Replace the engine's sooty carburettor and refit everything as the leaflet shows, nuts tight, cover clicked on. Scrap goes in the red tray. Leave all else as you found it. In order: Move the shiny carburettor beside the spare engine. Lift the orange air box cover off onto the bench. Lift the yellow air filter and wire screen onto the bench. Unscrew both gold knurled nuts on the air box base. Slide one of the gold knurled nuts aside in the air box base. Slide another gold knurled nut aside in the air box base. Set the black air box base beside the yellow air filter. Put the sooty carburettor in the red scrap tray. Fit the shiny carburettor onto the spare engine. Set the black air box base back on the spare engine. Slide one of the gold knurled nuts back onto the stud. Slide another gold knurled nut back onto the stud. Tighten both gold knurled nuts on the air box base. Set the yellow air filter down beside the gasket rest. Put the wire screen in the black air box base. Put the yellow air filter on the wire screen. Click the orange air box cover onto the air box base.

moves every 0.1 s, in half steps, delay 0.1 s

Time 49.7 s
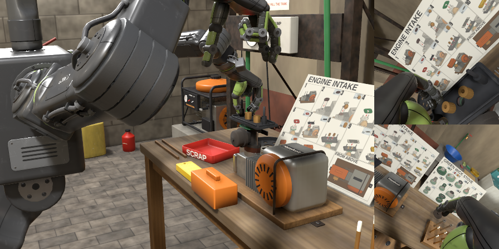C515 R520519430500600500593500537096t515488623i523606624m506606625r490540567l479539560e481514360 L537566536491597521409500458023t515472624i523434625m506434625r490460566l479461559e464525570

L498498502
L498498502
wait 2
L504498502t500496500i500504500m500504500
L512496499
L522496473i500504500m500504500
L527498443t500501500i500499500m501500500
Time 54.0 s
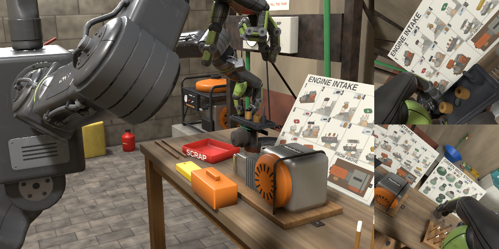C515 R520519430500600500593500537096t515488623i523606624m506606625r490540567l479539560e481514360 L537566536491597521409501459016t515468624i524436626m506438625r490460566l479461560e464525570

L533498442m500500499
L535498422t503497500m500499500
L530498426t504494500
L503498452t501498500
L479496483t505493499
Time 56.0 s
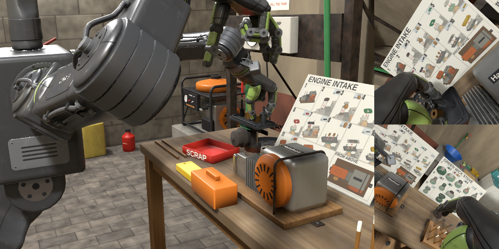C515 R520519429500600500593500537096t515488623i523606624m506606625r490540567l479539560e481514360 L542566521491597521409501459016t516467624i524439625m507434627r490460566l479461560e471525558

L463498578i499506499m500502499
L487498555
L511500523m500503499
L527498476
L534498440e534494440
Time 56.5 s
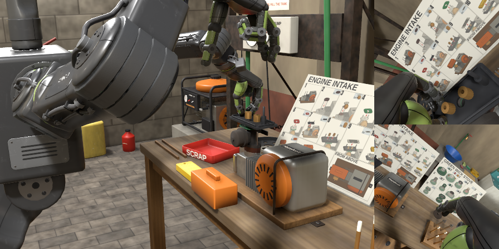C515 R520519430500600500593500537096t515488623i523606624m506606625r490540567l479539560e481514360 L538566536491597521409500459014t515468624i524439626m506439625r490460566l479461560e465526570

L535498422t503498500e534492430
L530496428t504494500m500499501e532492428
L503496452t501498500
L479496481t506493499
L466498526t501498500
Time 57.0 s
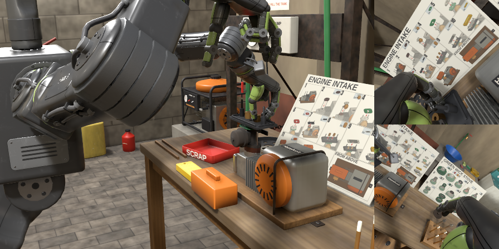C515 R520519429500600500593500537096t515488623i523606624m506606625r490540567l479539560e481514360 L545566520490597521409500459015t514469625i524439625m507438626r490460566l479461560e472525554

L462498564m500502499
L465500584m499506498
L473500583
L483498551t500500499
hold
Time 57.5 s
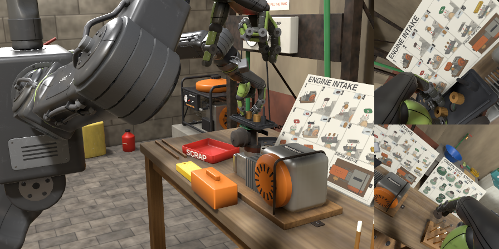C515 R520519430500600500593500537096t515488623i523606624m506606625r490540567l479539560e481514360 L538566534491597521409501459014t515467625i524438626m506438626r490460566l479461560e465526569

L498498500
hold
Lm500499500
hold
L500498504
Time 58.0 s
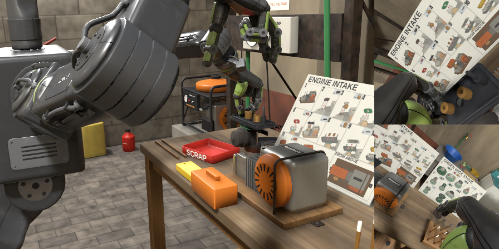C515 R520519429500600500593500537096t515488623i523606624m506606625r490540567l479539560e481514360 L537566536491597521409500459013t515467624i524439626m506439625r490460566l479461560e464526570

L506498504
L515498487
L525498455e527494453
L530498432e534492436
L535496420t506494500e534494426
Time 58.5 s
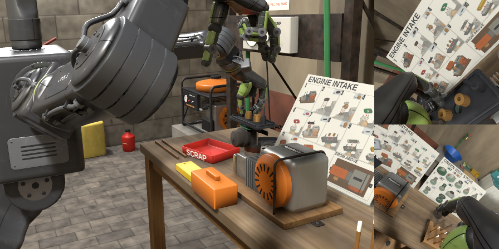C515 R520519430500600500593500537096t515488623i523606624m506606625r490540567l479539560e481514360 L540566533490597521409500459019t510473625i524439625m506438625r490460566l479461560e467526565

L520496437t502497500
L492496461
L472496504
L463498548
L460500576m500504499
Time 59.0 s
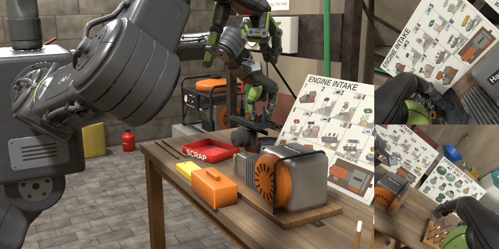C515 R520519429500600500593500537096t515488623i523606624m506606625r490540567l479539560e481514360 L543566519491597521409501459015t515468625i524439625m507435626r490460566l479461560e472525556

L457500582i499502499
L474498567
L500500540m499506498
L520500499e511494481
L531498456
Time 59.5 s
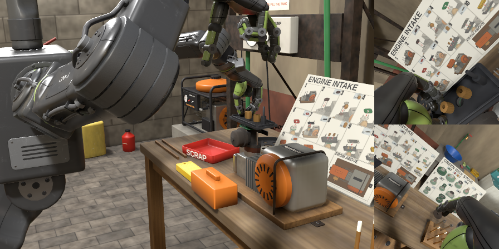C515 R520519430500600500593500537096t515488623i523606624m506606625r490540567l479539560e481514360 L537566536491597521409501459014t515467624i524438625m507439625r490460566l479461560e464527570

L534496430m500499500
L535496420
L518498439
L492498463
L472498504
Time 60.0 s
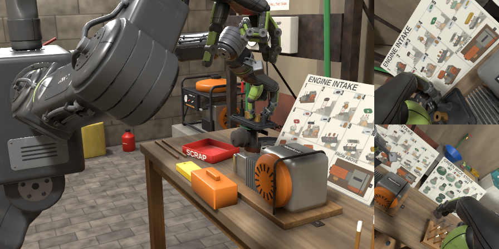C515 R520519429500600500593500537096t515488623i523606624m506606625r490540567l479539560e481514360 L545566521490597521409500459017t513471625i524439625m506438625r490460566l479461560e472526555

L463498548e477498553
L460498576m499504500e468500568
L457498582m499505499e462500570
L474500565m500501500
L500500540m499506498
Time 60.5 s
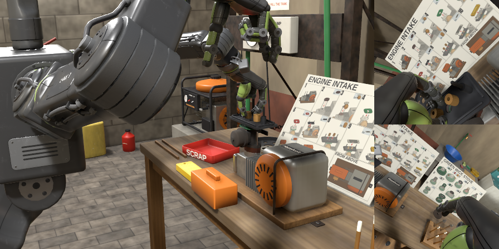C515 R520519430500600500593500537096t515488623i523606624m506606625r490540567l479539560e481514360 L537566531492597521409501459016t515467624i524438625m507434627r490460566l479461560e466525568

L520498501
L531498456
L534498430m501500500
L535498420
L518498439
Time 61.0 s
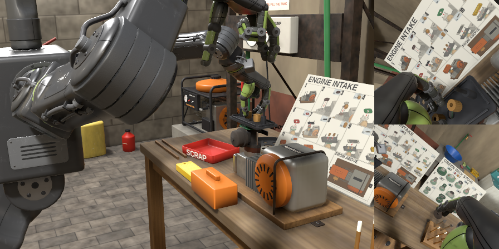C515 R520519430500600500593500537096t515488623i523606624m506606625r490540567l479539560e481514360 L542566528491597521409500459015t514470625i524439625m506439625r490460566l479461560e469526561

L492496463
L472498506e491494520
L463498548e475494555
L460498576m499503499
L457498582m499504499
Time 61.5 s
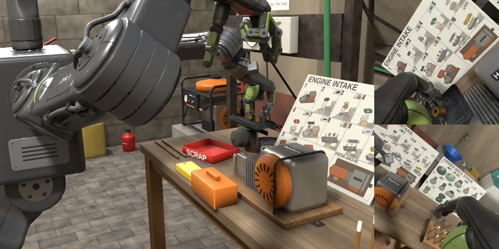C515 R520519429500600500593500537096t515488623i523606624m506606625r490540567l479539560e481514360 L541566523492597521409501459016t515467624i524437626m507435626r490460566l479461560e470525560

L474500565
L500500540m499506498
L520500501m500501499
L531498456
L534498430
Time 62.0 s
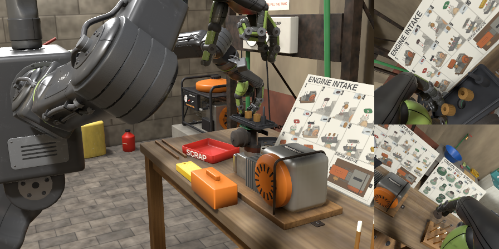C515 R520519430500600500593500537096t515488623i523606624m506606625r490540567l479539560e481514360 L538566536491597521409500459013t515467624i524439625m506439625r490460566l479461560e465526568

L535496420e534492426
L518498439
L492496463
L472498504
L463498548
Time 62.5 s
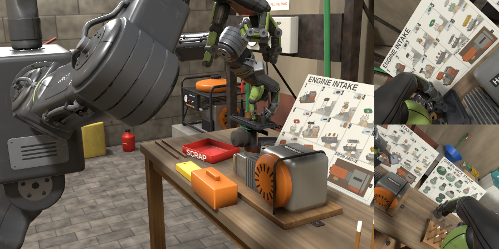C515 R520519429500600500593500537096t515488623i523606624m506606625r490540567l479539560e481514360 L544566519490597521409500459014t515468625i524439625m507439625r490460566l479461560e472525554

L460498576
L457500582m499505499
L474498565m500501500
L502500538m499506499e489496515
L520498501i499505499m500501500
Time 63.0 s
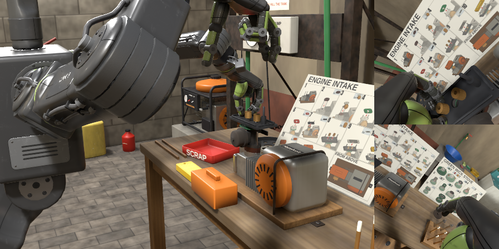C515 R520519430500600500593500537096t515488623i523606624m506606625r490540567l479539560e481514360 L537566535492597521409501459016t515467624i525435626m506438625r490460566l479461560e465526570

L529496458
L532498430i500500501
L537498420i500499500
L520498437
L490496461
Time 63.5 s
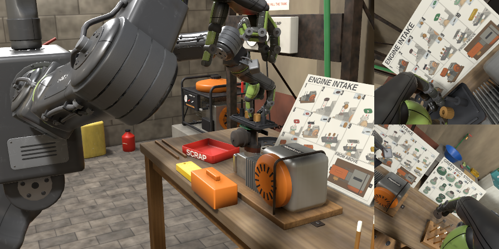C515 R520519429500600500593500537096t515488623i523606624m506606625r490540567l479539560e481514360 L544566524490597521409500459017t511471625i524439626m506439625r490460566l479461560e471526557

L472498506
L463498550e477496553
L460500576
L457498582
L474498565i499503500
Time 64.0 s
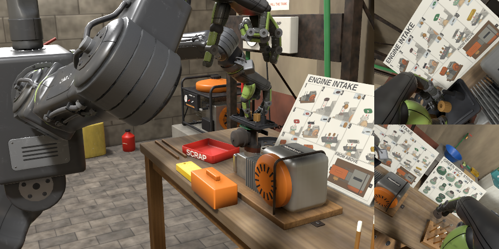C515 R520519429500600500593500537096t515488623i523606624m506606625r490540567l479539560e481514360 L539566527491597521409501459015t515467624i524436626m507438626r490460566l479461560e468525564

L502500538m499506498
L522500499i499505499
L531498456
L532498432t501500500m500499500
L535496420t505494499e534494426
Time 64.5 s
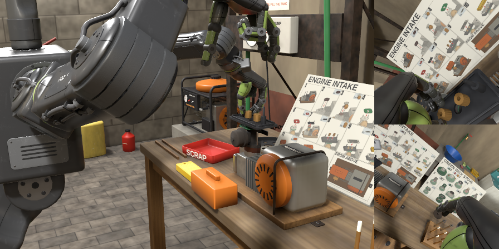C515 R520519430500600500593500537096t515488623i523606624m506606625r490540567l479539560e481514360 L540566533490597521409500459018t510473625i524439625m506439625r490460566l479461560e467526565

L518498437t502497499i500499500e523492443
L490496465
L472498506
L463496548
L464500574t499500500m500503499
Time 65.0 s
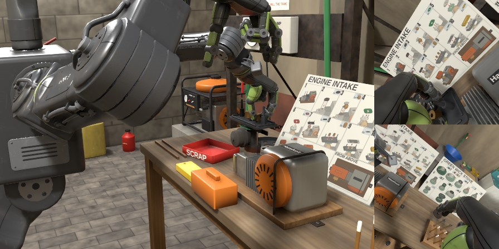C515 R520519429500600500593500537096t515488623i523606624m506606625r490540567l479539560e481514360 L543566520491597521409500459015t516467624i524439625m507436626r490460566l479461560e472525556

L469500582m500503499
L480498563i500503500
L490498531i500501500
Le498494502
hold
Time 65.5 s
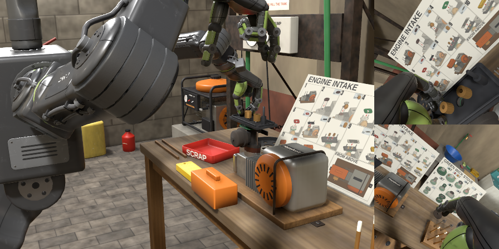C515 R520519430500600500593500537096t515488623i523606624m506606625r490540567l479539560e481514360 L537566536491597521409500459014t515467624i524439626m506439625r490460566l479461560e464527570

hold
hold
hold
L502498504
L510498501
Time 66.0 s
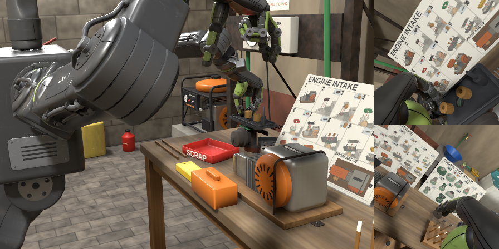C515 R520519430500600500593500537096t515488623i523606624m506606625r490540567l479539560e481514360 L537566536491597521409500459014t515467624i524439625m506439625r490460566l479461560e464526570

L522498473
L527498441
L533498422t505497500
L530498428
L505498452
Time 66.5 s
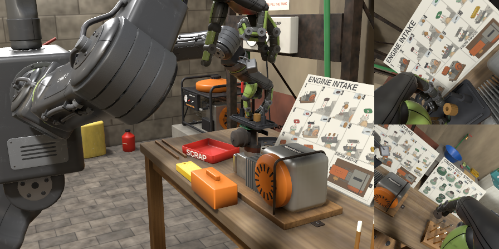C515 R520519430500600500593500537096t515488623i523606624m506606625r490540567l479539560e481514360 L543566526490597521409500459015t514469624i524439625m506439625r490460566l479461560e470526559

L479498483t503494499e500492498
L464498528t500499500
L462496564
L459500578
L464500574i499505499
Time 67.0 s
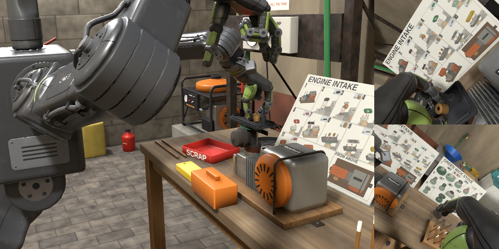C515 R520519430500600500593500537096t515488623i523606624m506606625r490540567l479539560e481514360 L540566525491597521409501459017t515468624i525434626m507438625r490460566l479461560e469525562

L487500551
L513498519
L527496476
L531498442e536492438
L534498426
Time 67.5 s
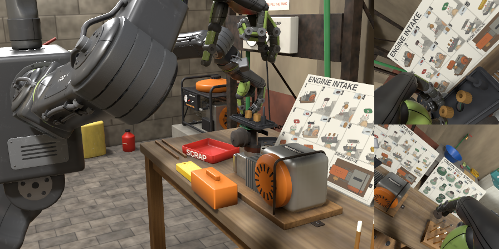C515 R520519430500600500593500537096t515488623i523606624m506606625r490540567l479539560e481514360 L539566534491597521409500459016t513470625i524439625m506439625r490460566l479461560e466526567

L528498430t502497499
L503498452
L479498483t503494499
L466498528t500499500
L462498562
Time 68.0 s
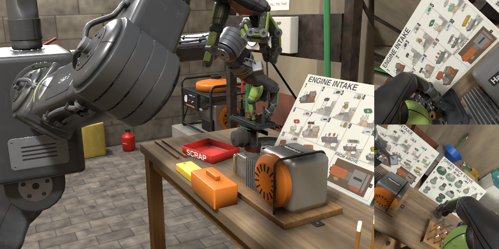C515 R520519429500600500593500537096t515488623i523606624m506606625r490540567l479539560e481514360 L543566519491597521409500459014t515468624i524439625m507438625r490460566l479461560e472526555

L459500578e464500570
L464500574e464500562
L487498551e478500535
L513498521
L527498478
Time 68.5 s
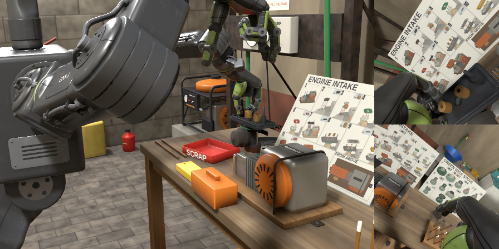C515 R520519430500600500593500537096t515488623i523606624m506606625r490540567l479539560e481514360 L536566536492597521409501459015t515467624i524437626m507438625r490460566l479461560e464526570

L532500440
L534498424
L530498430
L503498452
L479498483t503494499
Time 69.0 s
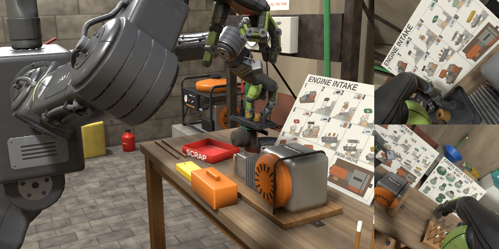C515 R520519429500600500593500537096t515488623i523606624m506606625r490540567l479539560e481514360 L545566522490597521409500459018t512472625i524439625m506439625r490460566l479461560e472526555

L466498528t501498500e484498537
L462498562e470496562
L460498576e462500572
L464498574e464502562
L487498551
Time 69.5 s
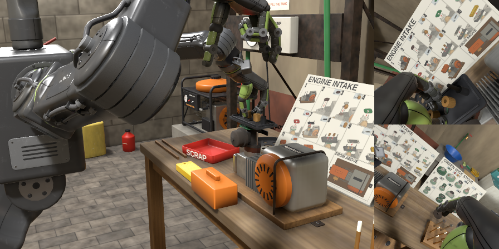C515 R520519430500600500593500537096t515488623i523606624m506606625r490540567l479539560e481514360 L538566529492598521409501459016t515467625i524438626m507435626r490460566l479461560e467526566

L513500521
L527498476
L531498442
L534498424
L530498428t502497499
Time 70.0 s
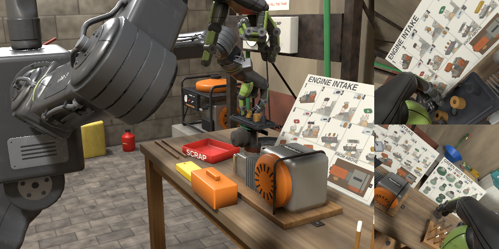C515 R520519430500600500593500537096t515488623i523606624m506606625r490540567l479539560e481514360 L541566530491597521409500459016t514470625i524439625m506439625r490460566l479461560e468526563

L503496452
L479496485
L466498528e484494537
L462500562
L467500580
